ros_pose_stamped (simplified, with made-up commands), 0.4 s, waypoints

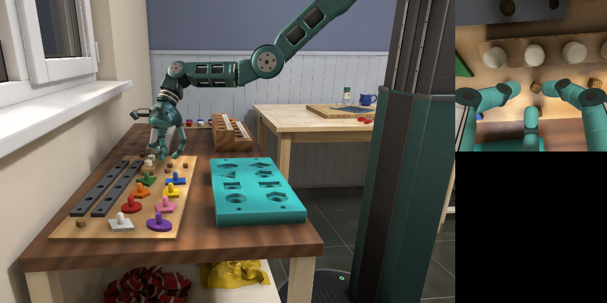R 603 -85 855, 0 0 -100, -64 -77 0, 30, tips 0 -23 152, 20 12 152, -20 12 152. Base. Camera 517 827 1154, -10 -95 -31, -99 11 1
pose: {position: {x: 0.6027, y: -0.0849, z: 0.8550}, orientation: {x: -0.941, y: 0.338, z: -0.001, w: 0.001}}
gripper: {position: 0.0299}
thumb: {thumb_x: 0.0000, thumb_y: -0.0233, thumb_z: 0.1523}
index: {index_x: 0.0201, index_y: 0.0116, index_z: 0.1520}
middle: {middle_x: -0.0201, middle_y: 0.0116, middle_z: 0.1523}
base: {forward: 0.0000, left: 0.0000, turn_left: 0.000}

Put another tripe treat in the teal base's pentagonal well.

pose: {position: {x: 0.6021, y: -0.0847, z: 0.8242}, orientation: {x: -0.937, y: 0.350, z: -0.001, w: 0.001}}
thumb: {thumb_x: 0.0000, thumb_y: -0.0227, thumb_z: 0.1517}
index: {index_x: 0.0198, index_y: 0.0115, index_z: 0.1520}
middle: {middle_x: -0.0205, middle_y: 0.0113, middle_z: 0.1523}
base: {forward: 0.0001, left: 0.0000, turn_left: 0.000}
